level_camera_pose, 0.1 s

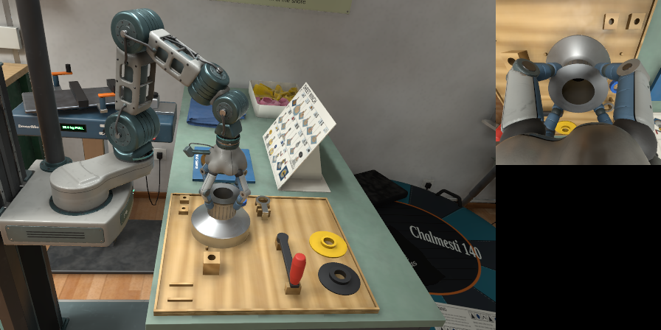R -6 587 835, 0 100 0, 64 0 77, 80, tips 0 -50 156, 50 0 157, 0 49 157, -49 0 157. Base. Camera 1550, 5 50 87, 99 -10 0
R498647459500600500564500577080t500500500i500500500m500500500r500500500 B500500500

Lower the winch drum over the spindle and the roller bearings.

R498642459500600500564500577065t500522495i467500490m500467490r532500490
